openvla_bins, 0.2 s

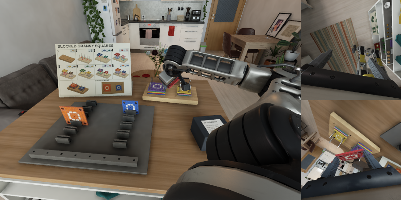R 99 -92 645, 10 20 97, -74 67 -6, 75. L -397 285 -53, 0 83 56, 60 -45 66, 110. Base. Head -53 34. Camera 447, 0 -83 -56

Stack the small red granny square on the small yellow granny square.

155 113 150 137 143 201 150 128 128 128 128 128 128 255 128 128 128 128 128
